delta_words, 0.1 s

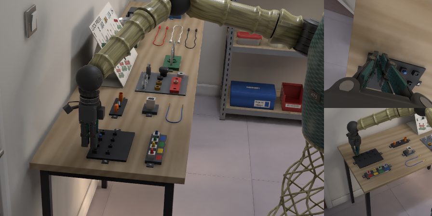R -200 911 1592, -1 100 0, 11 0 99, 8. Base. Camera 962, 2 44 90, 100 -5 0

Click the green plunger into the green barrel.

R right 12 up 18 away 5 tipaway 0 close 3 B500500500
